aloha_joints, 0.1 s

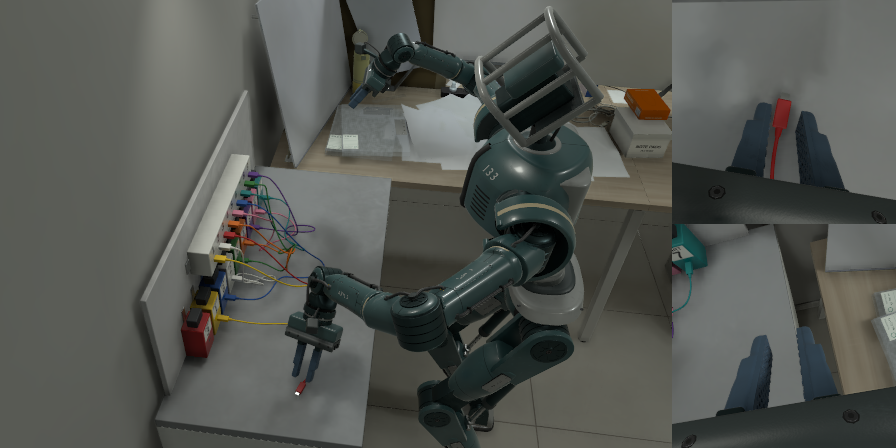R joints 36 78 -11 117 75 -87 28, 461 -409 260, 57 -1 -82, 0 -100 1, 22. L joints 94 52 -119 102 59 -86 131, 477 380 41, 16 55 -82, 96 -30 -1, 22. Torso joints 382. Base. Camera 318 1189 1175, 9 -75 -65, -99 -13 2
[1.647, 0.901, -2.081, 1.785, 1.022, -1.504, 2.285, 0.20, 0.627, 1.360, -0.188, 2.033, 1.300, -1.520, 0.488, 0.20, 0.382, 0.000, 0.000, 0.000]

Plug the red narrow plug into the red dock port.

[1.638, 0.900, -2.082, 1.777, 1.016, -1.494, 2.283, 0.20, 0.628, 1.359, -0.189, 2.033, 1.300, -1.520, 0.488, 0.20, 0.381, 0.000, 0.000, 0.000]
